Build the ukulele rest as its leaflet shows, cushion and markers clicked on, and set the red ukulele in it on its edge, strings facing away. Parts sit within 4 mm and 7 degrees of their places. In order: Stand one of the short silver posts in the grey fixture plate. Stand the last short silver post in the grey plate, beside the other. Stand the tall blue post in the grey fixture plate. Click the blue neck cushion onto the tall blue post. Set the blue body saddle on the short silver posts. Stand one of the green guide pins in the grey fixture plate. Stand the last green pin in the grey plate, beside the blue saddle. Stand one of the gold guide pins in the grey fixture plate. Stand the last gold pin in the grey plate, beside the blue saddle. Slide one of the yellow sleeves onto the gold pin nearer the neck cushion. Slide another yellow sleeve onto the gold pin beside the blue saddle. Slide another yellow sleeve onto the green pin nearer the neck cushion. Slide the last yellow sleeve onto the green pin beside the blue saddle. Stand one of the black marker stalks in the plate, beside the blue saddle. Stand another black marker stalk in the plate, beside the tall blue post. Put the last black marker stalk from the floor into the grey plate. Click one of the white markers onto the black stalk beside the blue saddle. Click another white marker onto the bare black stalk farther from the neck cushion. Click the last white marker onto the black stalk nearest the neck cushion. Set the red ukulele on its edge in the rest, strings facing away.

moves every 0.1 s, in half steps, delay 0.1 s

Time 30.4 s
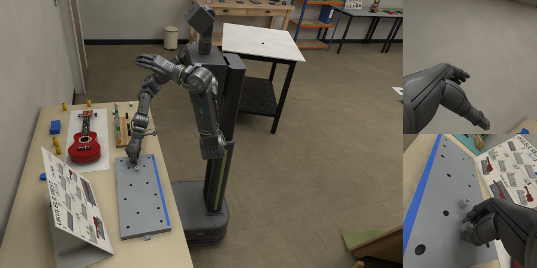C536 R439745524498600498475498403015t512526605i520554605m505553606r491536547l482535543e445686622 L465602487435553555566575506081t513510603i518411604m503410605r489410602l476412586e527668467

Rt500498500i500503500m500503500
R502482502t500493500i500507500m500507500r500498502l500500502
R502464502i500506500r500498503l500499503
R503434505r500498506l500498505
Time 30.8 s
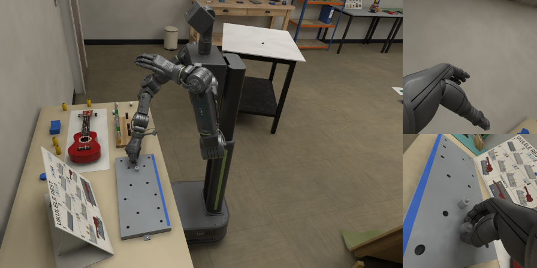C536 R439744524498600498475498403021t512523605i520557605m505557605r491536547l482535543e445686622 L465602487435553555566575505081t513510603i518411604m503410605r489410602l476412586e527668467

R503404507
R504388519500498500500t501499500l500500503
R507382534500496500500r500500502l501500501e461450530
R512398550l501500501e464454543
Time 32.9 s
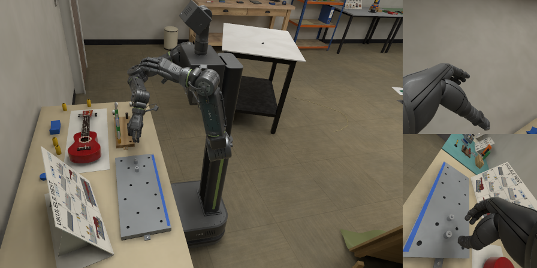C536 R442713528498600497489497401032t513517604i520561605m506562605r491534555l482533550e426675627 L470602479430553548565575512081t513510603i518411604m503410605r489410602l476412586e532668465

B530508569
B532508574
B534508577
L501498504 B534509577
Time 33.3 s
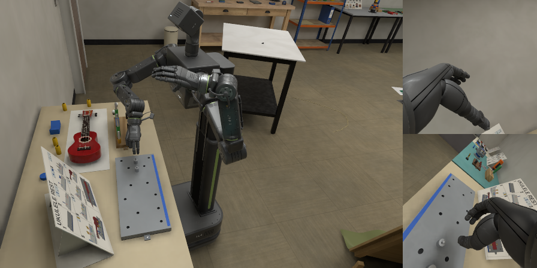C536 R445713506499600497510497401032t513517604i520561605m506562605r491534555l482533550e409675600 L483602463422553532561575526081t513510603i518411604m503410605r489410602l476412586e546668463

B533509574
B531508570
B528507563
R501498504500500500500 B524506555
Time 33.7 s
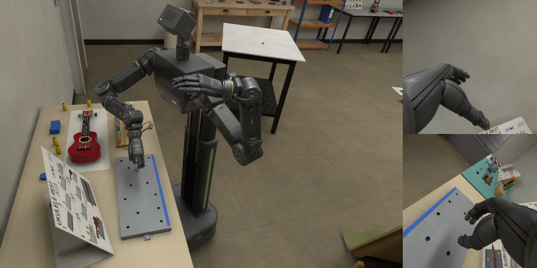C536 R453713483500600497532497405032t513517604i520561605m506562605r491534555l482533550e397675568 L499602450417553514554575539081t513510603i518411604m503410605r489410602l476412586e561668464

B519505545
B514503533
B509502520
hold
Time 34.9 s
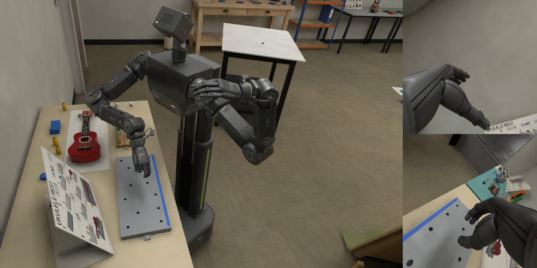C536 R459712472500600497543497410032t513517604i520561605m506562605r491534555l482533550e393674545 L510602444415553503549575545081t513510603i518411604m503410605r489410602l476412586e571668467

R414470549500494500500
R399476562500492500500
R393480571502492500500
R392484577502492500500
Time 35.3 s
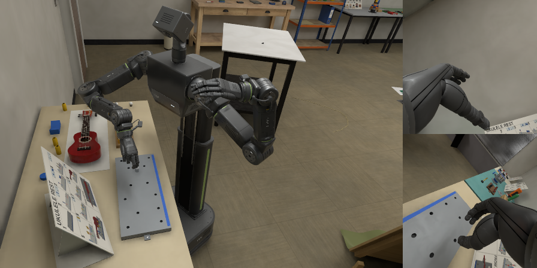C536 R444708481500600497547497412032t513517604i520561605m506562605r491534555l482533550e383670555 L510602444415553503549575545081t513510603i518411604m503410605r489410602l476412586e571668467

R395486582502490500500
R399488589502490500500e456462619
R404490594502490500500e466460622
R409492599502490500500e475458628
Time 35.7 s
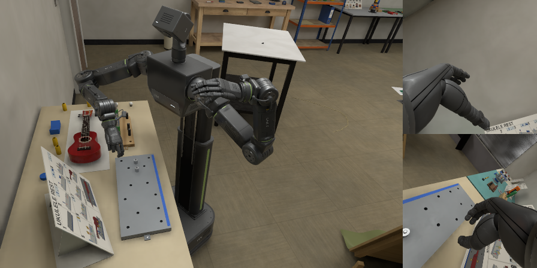C536 R425705495500600497552498414032t513517604i520561605m506562605r491534555l482533550e373665575 L510602444415553503549575545081t513510603i518411604m503410605r489410602l476412586e571668467

R414494604502490498500
R421496610502490498500
R429496614502492500500
R436498619502490500500
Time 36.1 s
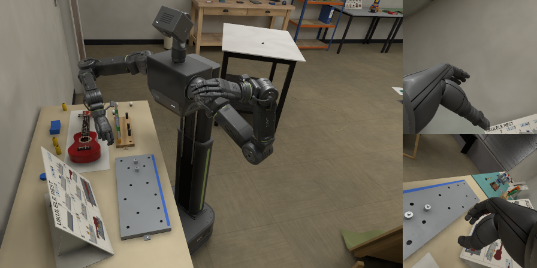C536 R410704513500600498557498418032t513517604i520561605m506562605r491534555l482533550e370658599 L510602444415553503549575545081t513510603i518411604m503410605r489410602l476412586e571668467

R443500623502490500500
R452502627502490500500
R462502629502490498500
R472504631502490498500
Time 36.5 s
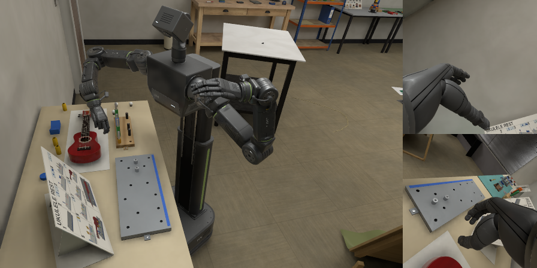C536 R401704534500600498561498421032t513517604i520561605m506562605r491534555l482533550e375651622 L510602445415553503549575545081t513510603i518411604m503410605r489410602l476412586e571668467

R480504633502490498500
R488508634504490501500
R494508636504492501500
R500510635502492500500e586438576
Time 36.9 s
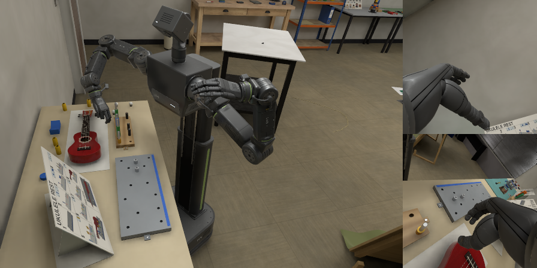C536 R397705557500600499566499425032t513517604i520561605m506562605r491534555l482533550e387641641 L509602445415553503549575545081t513510603i518411604m503410605r489410602l476412586e571668467

R506512634502492500500e590444566
R513516630502492500500
R517518620502492498500
R519522604502492498500
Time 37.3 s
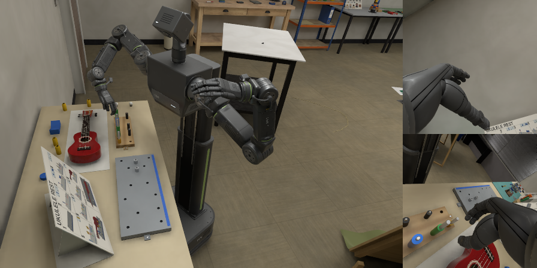C536 R398708580500600499569500428032t513517604i520561605m506562605r491534555l482533550e402630654 L510602445415553503549575545081t513510603i518411604m503410605r489410602l476412586e571668467

R517526583
R511540555
R506550530
R501550513
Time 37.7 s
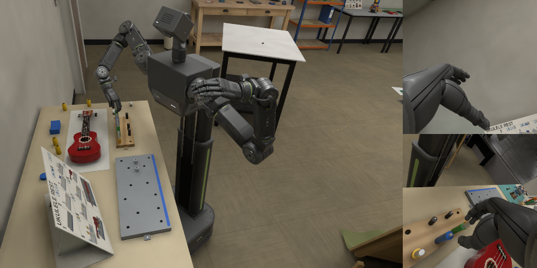C536 R400713593500600499571500430032t513517604i520561605m506562605r491534555l482533550e411625658 L510602445415553503549575545081t513510603i518411604m503410605r489410602l476412586e571668467

R501540504
R500524502
hold
hold
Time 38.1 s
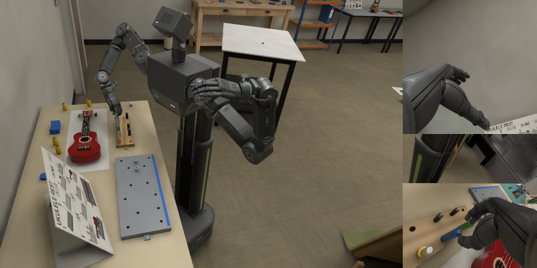C536 R400720594500600500571500430032t513517604i520561605m506562605r491534555l482533550e408627657 L509602445415553503549575545081t513510603i518411604m503410605r489410602l476412586e571668467

R502500500
hold
R500504500
R500522500
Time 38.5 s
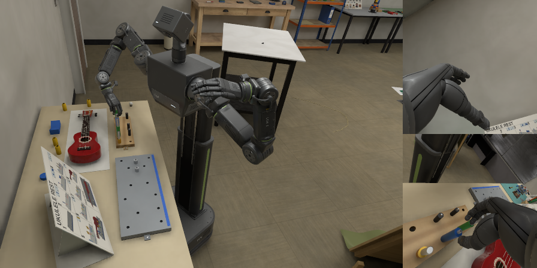C536 R401720594500600500571500430032t513517604i520561605m506562605r491534555l482533550e407627657 L510602445415553503549575545081t513510603i518411604m503410605r489410602l476412586e571668467

R500544498
R500566498
R500574500
R500564500
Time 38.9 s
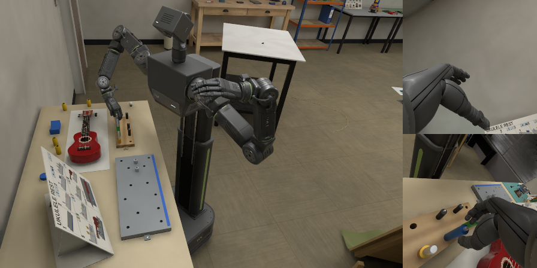C536 R401728594500600500571500430032t513517604i520561605m506562605r491534555l482533550e403630655 L510602445415553503549575545081t513510603i518411604m503410605r489410602l476412586e571668467

R502548502
R502526500500498502500
hold
hold
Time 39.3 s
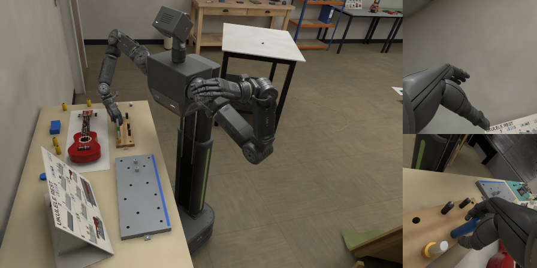C536 R401736594500600500572500430032t513517604i520561605m506562605r491534555l482533550e398635651 L509602445415553503549575545081t513510603i518411604m503410605r489410602l476412586e571668467

hold
R500500502
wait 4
R502500498
hold
hold
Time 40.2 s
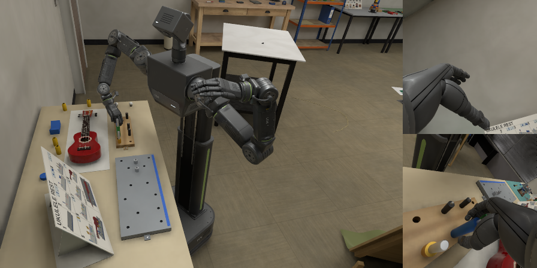C536 R401736594500600500572500430032t513517604i520561605m506562605r491534555l482533550e397635651 L510602445415553503549575545081t513510603i518411604m503410605r489410602l476412586e571668467

R500500500
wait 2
Rt500505500i500496500m500494500
hold
Rt500505500i500496500
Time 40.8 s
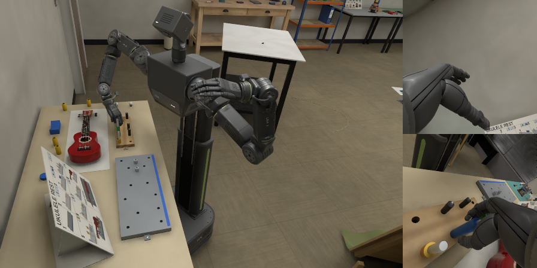C536 R401737593500600500572500430028t513519605i520560605m506560606r491534555l482533550e397636651 L510602445415553503549575545081t513510603i518411604m503410605r489410602l476412586e571668467

Rt500504500i500496500m500494500
Rt500504500i500496500m500494500
Rt500504500i500496500m500494500
Rt500504500i500496500m500494500
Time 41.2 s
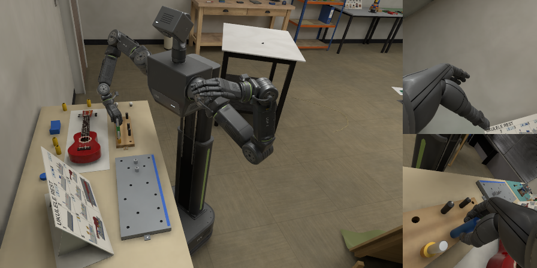C536 R401737593500600500572500430017t513524605i520555605m506552606r491534555l482533550e397636651 L510602445415553503549575545081t513510603i518411604m503410605r489410602l476412586e571668467

Rt500499500i500496501m500499500
Ri500496500
Rt500502500i500498500m499498499
Rt501512497i499497498m499494497
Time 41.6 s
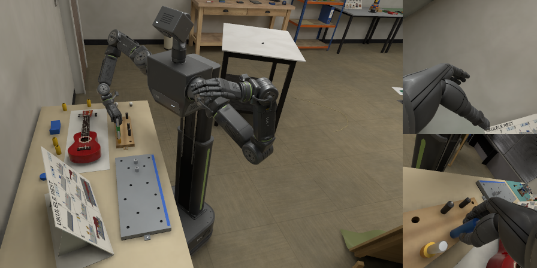C536 R401736593500600500572500430016t513522605i520551606m506551606r491534555l482533550e397635651 L510602445415553503549575545081t513510603i518411604m503410605r489410602l476412586e571668467

Rt501519495i499495498m499491497r500500497l501500498
R500488500i498494497m500491496
R502466500i499493498
R502434500t501515495r500500498l501500498
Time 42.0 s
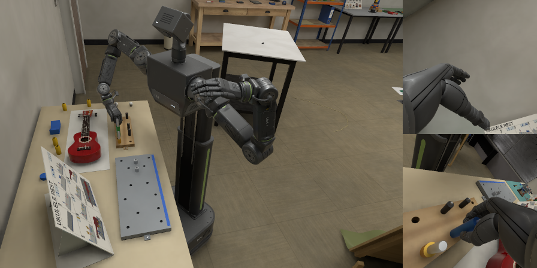C536 R401736593500600500572500430012t513526605i520552605m505550606r491534553l482533548e397635651 L509602445415553503549575545081t513510603i518411604m503410605r489410602l476412586e571668467

R502402502r500500498
R502384502t501517494i498492497m499490496r500500498l500500498e569452533
R502380500t501519493i498491497m499489495r500500498l500500498e574456534
R500392498t502521492i498490496r500500498
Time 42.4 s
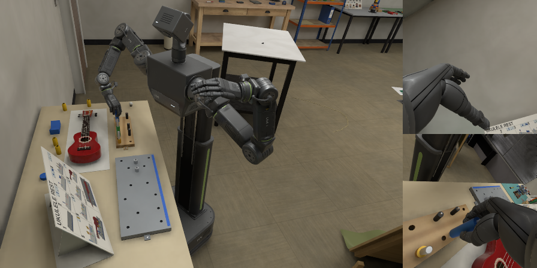C536 R401719593499600500572500430012t513526605i520552605m506550606r491534551l482533546e406628656 L510602445415553503549575545081t513510603i518411604m503410605r489410602l476412586e571668467

R499410496r500501498l500501498
R495434476500502498500m499489494r500501498
R489454447
R482470414500504498500
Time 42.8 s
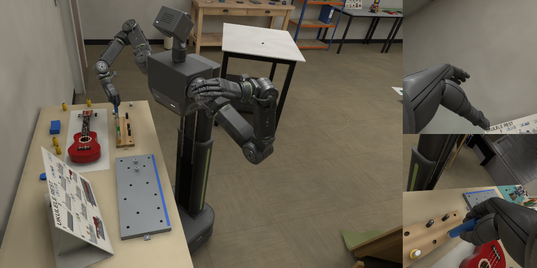C536 R400703591499600500571501430012t513526604i521552605m505549606r492534549l482534544e415623660 L510602445415553503549575545081t513510603i518411604m503410605r489410602l476412586e571668467

R477480389498504500500
R478488375498506500500r500501499l500501499
R481492367498506500500
R488494365498506500500
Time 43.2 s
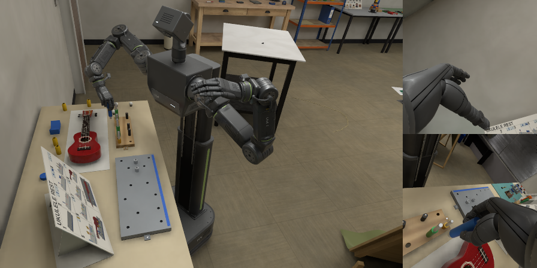C536 R397700572500600501570500428012t513526604i521552605m505549605r492535548l482534543e402629653 L509602445415553503549575545081t513510603i518411604m503410605r489410602l476412586e571668467

R494496364498506502500
R501500363498508502500
R505502364498508502500
R511502363498508502500
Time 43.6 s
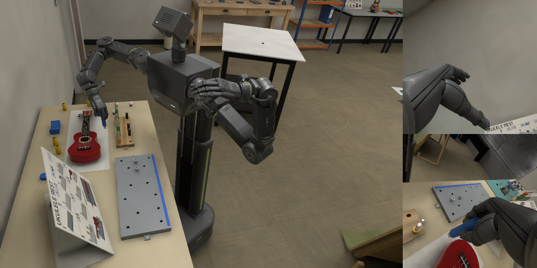C536 R395700548500600501567500426012t513526604i521552605m505549605r492535547l482535543e384642638 L509602445416553503549575545081t513510603i518411604m503410605r489410602l476412586e571668467

R519504365498506502500e443558375
R526506367498506502500e453546367
R532508368498506502500
R540508370498508502500
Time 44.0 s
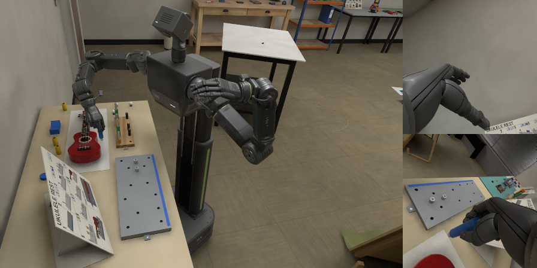C536 R399701524500600501564500423012t513526604i521552605m505549605r492535547l482535543e373653616 L509602444416553503549575545081t513510603i518411604m503410605r489410602l476412586e571668467

R546510373498508502500
R553512376498506502500
R558514380498506502500
R564516383498506502500
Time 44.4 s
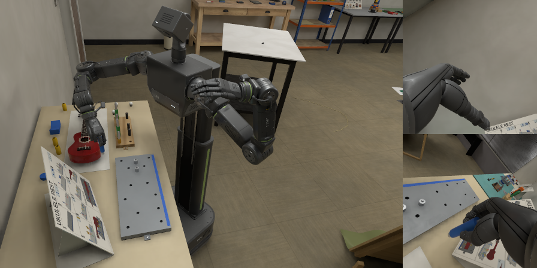C536 R407703501500600501561501421012t513526604i521552605m505549605r492535547l482535543e370660592 L510602444416553503549575545081t513510603i518411604m503410605r489410602l476412586e571668467

R569518386498508502500
R576520392e537518377
R582522395498506502500t501520493r500501499e544514383
R585524400498506502500
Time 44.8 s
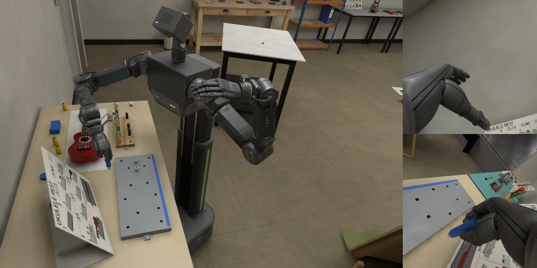C536 R419707481500600501558501419012t513526604i521552605m505549605r492535547l482535543e375664569 L510602444415553503549575545081t513510603i518411604m503410605r489410602l476412586e571668467

R590528403498506502500
R593530407498506502500
R596534412498506502500
R597538419496506501500
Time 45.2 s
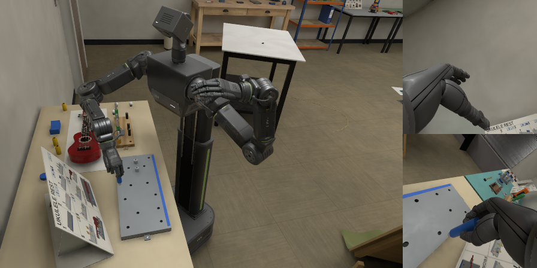C536 R435712463500600501555501417012t513526605i521551605m505549605r492536547l482535543e385667550 L510602444415553503549575545081t513510603i518411604m503410605r489410602l476412586e571668467

R596544424496506501500
R585550436e586516432
R570554450498504502500
R548550467
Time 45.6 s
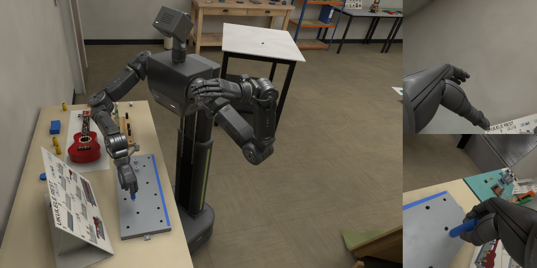C536 R451720450500600501552501415012t513526605i521551605m505549605r492536547l482535543e401671535 L510602444415553503549575545081t513510603i518411604m503410605r489410602l476412586e571668467

R528546484
R511532494
R504518501498500500500
hold
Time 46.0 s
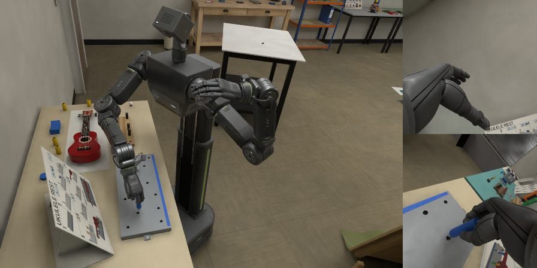C536 R456727446500600501552501414012t513526605i521551605m505549605r492536547l482535543e409674531 L510602444415553503549575545081t513510603i518411604m503410605r489410602l476412586e571668467

hold
hold
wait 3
R499496506
hold
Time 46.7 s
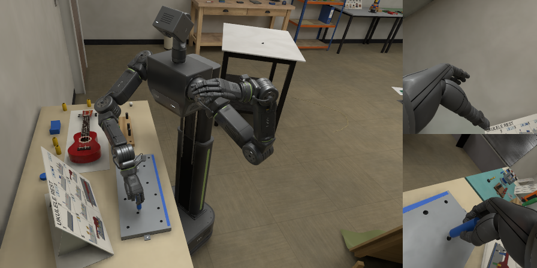C536 R456728446500600500552500414012t513526605i521551605m505549605r492536547l482535543e409674531 L510602444415553503549575545081t513510603i518411604m503410605r489410602l476412586e571668467

hold
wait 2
R498502502498500502500
R495506503497500503500
R493510503497500503500
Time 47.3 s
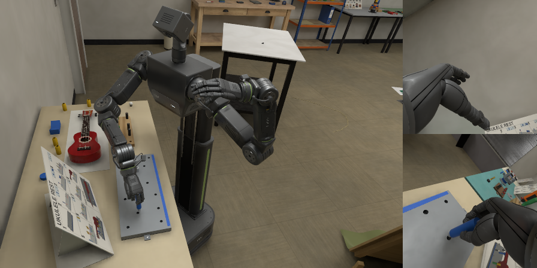C536 R456728446499600499552500414012t513526605i521551605m505549605r492536547l482535543e409674532 L510602444415553503549575545081t513510603i518411604m503410605r489410602l476412586e571668467

R495510503497500503500
hold
R500502502498500502500
R500502502t500521492i497489496m500489495
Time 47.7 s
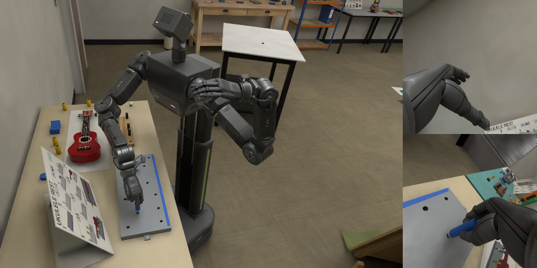C536 R455730446498600498552500414012t513526605i521551605m505549605r492536547l482535543e409675532 L510602444415553503549575545081t513510603i518411604m503410605r489410602l476412586e571668467

R499508504
R499510504
R499512504
R499512504
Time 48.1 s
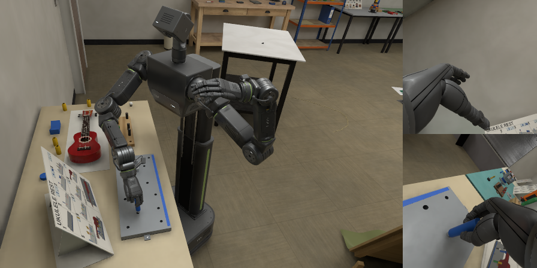C536 R455731446497600498552499414012t512526605i520551605m507550606r492536547l482535543e409676532 L510602444415553503549575545081t513510603i518411604m503410605r489410602l476412586e571668467

R499514504
R499496504
R499496504t502521493i499490497
hold
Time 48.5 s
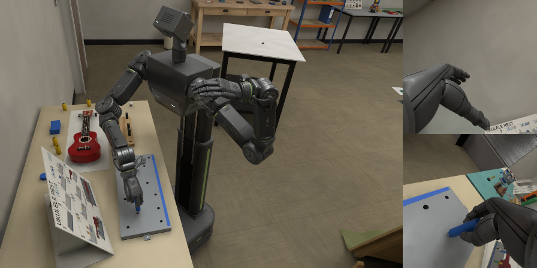C536 R455731446497600498552499414012t512526604i520551605m507550606r492536547l482535543e410676532 L510602445415553503549575545081t513510603i518411604m503410605r489410602l476412586e571668467

hold
hold
hold
R502494502t503521492
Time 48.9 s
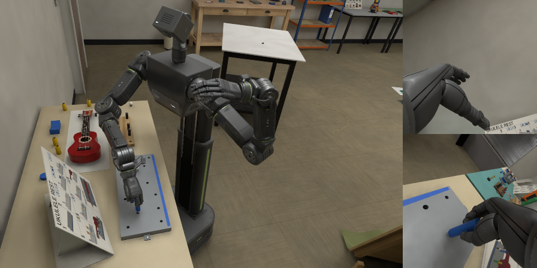C536 R455731446497600498552499414012t512526605i521551605m507550606r492536547l482535543e409676532 L510602444415553503549575545081t513510603i518411604m503410605r489410602l476412586e571668467

R502488502
R500484502
R499484504
hold
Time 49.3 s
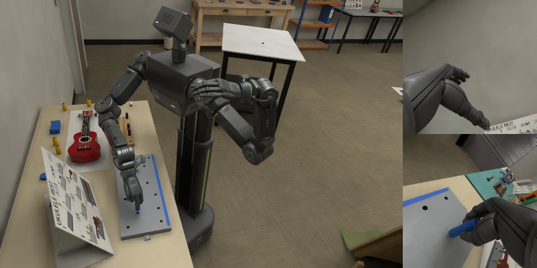C536 R455730446497600498552500414012t512526605i521551605m507550606r492536547l482535543e409675532 L510602444415553503549575545081t513510603i518411604m503410605r489410602l476412586e571668467

R502492502
hold
hold
hold
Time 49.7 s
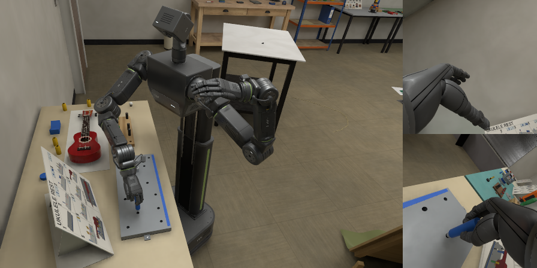C536 R455729446497600498552499414012t512526605i521551605m507550606r492536547l482535543e409675532 L510602444415553503549575545081t513510603i518411604m503410605r489410602l476412586e571668467

R499498504t504521492m498488494
R499500504498500502500
R501500504496500501500
R501502504493500503500
R501502504493500503500
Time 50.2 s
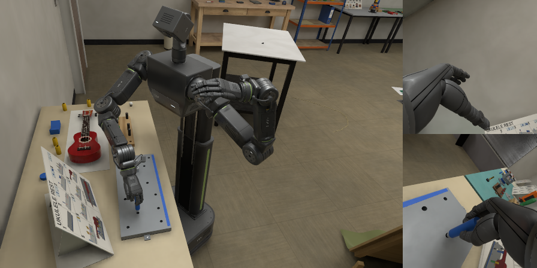C536 R455729446497600497552499414012t514526605i521551605m506549606r492536547l482535543e409675532 L510602444415553503549575545081t513510603i518411604m503410605r489410602l476412586e571668467

R499506504
R499510504
R499512504
R501512504
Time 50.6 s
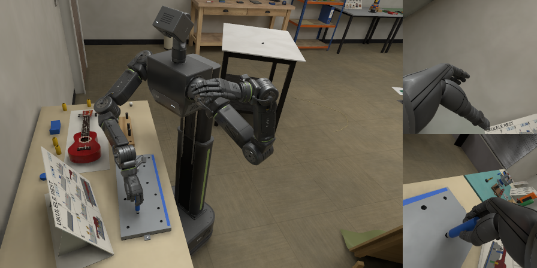C536 R455730446496600494552497414012t514526605i521551605m506549606r492536547l482535543e408676533 L510602444415553503549575545081t513510603i518411604m503410605r489410602l476412586e571668467

R501512504
R500512502
R500512502
R500512502
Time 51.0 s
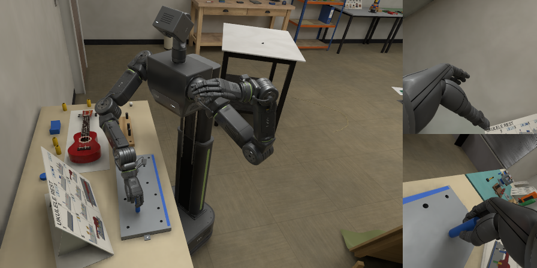C536 R455733446496600494552497414012t514526605i521551605m506549606r492536547l482535543e409677533 L510602444415553503549575545081t513510603i518411604m503410605r489410602l476412586e571668467

R501512504
R501512504
hold
hold
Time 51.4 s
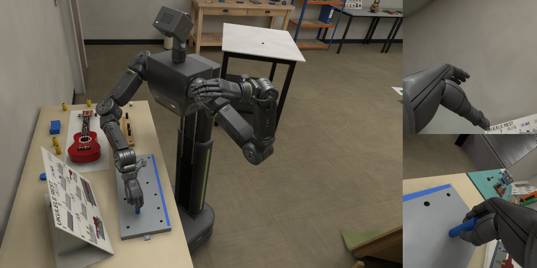C536 R455736446496600494552497414012t514526605i521551605m506549606r492536547l482535543e410678533 L510602444415553503549575545081t513510603i518411604m503410605r489410602l476412586e571668467

Rt501521492
hold
hold
Rt500511497i498495498m499494497
R500498502t501500500i500499500m500499500
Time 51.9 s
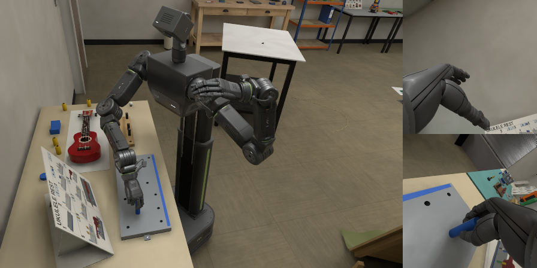C536 R455736446496600494552497414012t514526605i521551605m506549606r492536547l482535543e410679533 L510602444415553503549575545081t513510603i518411604m503410605r489410602l476412586e571668467

R500496502t500499500i500501500m500501500
R500494502t500499500i500502500m500502500
Rt500499500i500502500m500503500
R499490504t500498500i500503500m500503500
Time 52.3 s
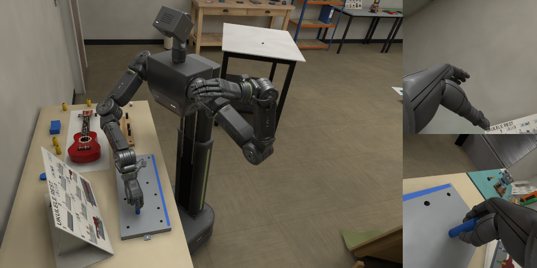C536 R455736446496600494552497414016t514524605i521553606m506551606r492536547l482535543e410678533 L510602444415553503549575545081t513510603i518411604m503410605r489410602l476412586e571668467

R499474504t500492500i500508500m500510500r500499503l500499502
R499450504t499488499i500512499m500514499l501498503
R499418504t499484499i499516499m499517499r500498506l501498504
R494394507500502500500i499512500m499513500r500499503l500499502e467450493
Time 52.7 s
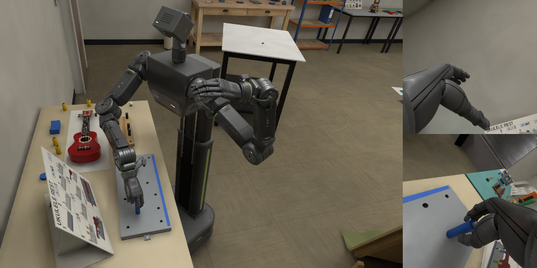C536 R455732446496600494552497414030t514517605i521561605m506560606r492535549l482534544e409677533 L510602444415553503549575545081t513510603i518411604m503410605r489410602l476412586e571668467

R481382521500504500500m499508500l500500502
R465384538500508500500m500503500r500500502
R443398555502512498500
R426414568502516498500l500500501
